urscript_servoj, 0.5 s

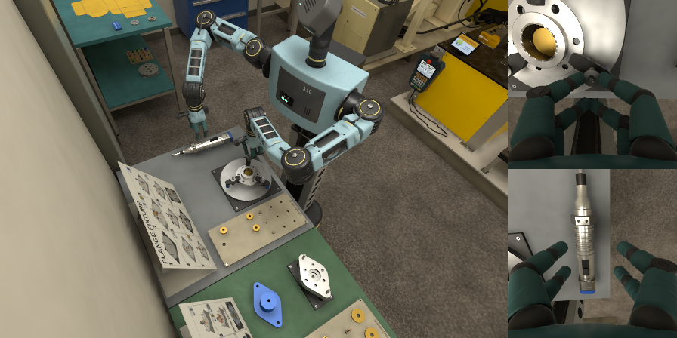R joints 48 94 -72 132 -104 71 -28, 317 -350 101, 0 0 -100, -36 -93 0, 59, tips 19 -38 131, 19 38 131, -19 37 131, -19 -38 131. L joints 75 -7 -106 105 -108 81 10, 225 -105 73, 0 1 -100, -28 -96 -1, 13, tips 19 13 130, 19 -16 131, -19 -9 129, -19 1 127. Torso joints 804. Base. Camera 845 428 1079, -45 -38 -81, -69 72 5
servoj([0.8458, 1.6424, -1.2613, 2.3004, -1.8225, 1.2346, -0.4960]) # right
rq_move(120) # right
set_thumb([0.019, -0.038, 0.131]) # right
set_index([0.019, 0.038, 0.131]) # right
set_middle([-0.019, 0.037, 0.131]) # right
set_ring([-0.019, -0.038, 0.131]) # right
servoj([1.3096, -0.1165, -1.8465, 1.8391, -1.8877, 1.4173, 0.1658]) # left
rq_move(226) # left
set_thumb([0.019, 0.013, 0.130]) # left
set_index([0.019, -0.016, 0.131]) # left
set_middle([-0.019, -0.009, 0.129]) # left
set_ring([-0.019, 0.001, 0.127]) # left
set_torso([0.804])
set_base([0.000, 0.000, 0.0000])

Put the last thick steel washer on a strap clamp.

set_thumb([0.018, -0.038, 0.131]) # right
set_middle([-0.019, 0.038, 0.131]) # right
servoj([1.2983, -0.1093, -1.8636, 1.8388, -1.9114, 1.3938, 0.1669]) # left
rq_move(255) # left
set_thumb([0.019, -0.008, 0.119]) # left
set_index([0.019, 0.019, 0.109]) # left
set_middle([-0.019, 0.019, 0.110]) # left
set_ring([-0.019, -0.023, 0.109]) # left
set_base([0.000, 0.000, 0.0003])
